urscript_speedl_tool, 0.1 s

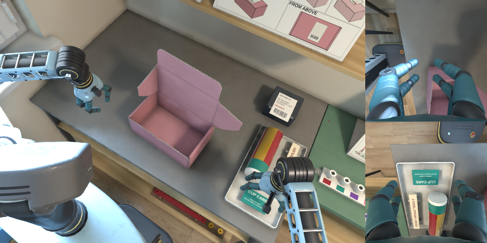R 296 817 200, 0 100 0, -86 0 52, 110, tips 18 -63 131, 19 63 131, -19 63 131, -19 -63 131. L -243 765 487, 8 99 11, 55 -14 82, 29, tips 19 22 131, 19 -23 131, -19 -22 131, -19 22 131. Base. Camera 940, 5 88 48, 100 -5 0

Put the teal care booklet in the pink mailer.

speedl(in_tool([-0.004, -0.004, 0.154, 0.00, 0.00, 0.00]), a=5) # right
rq_move(4) # right
set_thumb([0.000, 0.000, 0.000]) # right
set_index([0.000, 0.000, 0.000]) # right
set_middle([0.000, 0.000, 0.000]) # right
set_ring([0.000, 0.000, 0.000]) # right
speedl(in_tool([0.000, 0.000, 0.000, 0.00, 0.00, 0.00]), a=5) # left
rq_move(189) # left
set_thumb([0.000, 0.000, 0.000]) # left
set_index([0.000, 0.000, 0.000]) # left
set_middle([0.000, 0.000, 0.000]) # left
set_ring([0.000, 0.000, 0.000]) # left
set_base([0.000, 0.000, 0.00])
